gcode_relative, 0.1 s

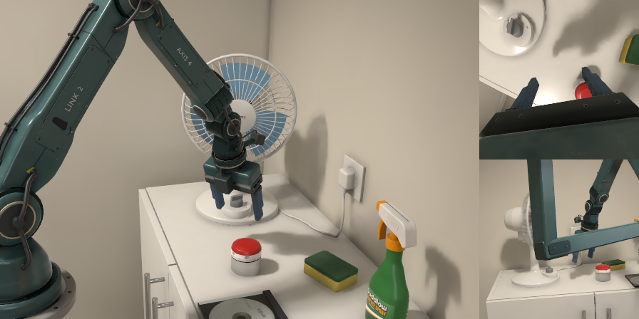R 462 -154 901, 31 -2 -95, -8 -100 0, 85. Camera -497 -619 1426, 84 41 -36, 45 -89 3

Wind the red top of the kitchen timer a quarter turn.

G91 G1 X-13.5 Y-11.0 Z-1.3 A0.1 B3.8 C-0.2 S85.1
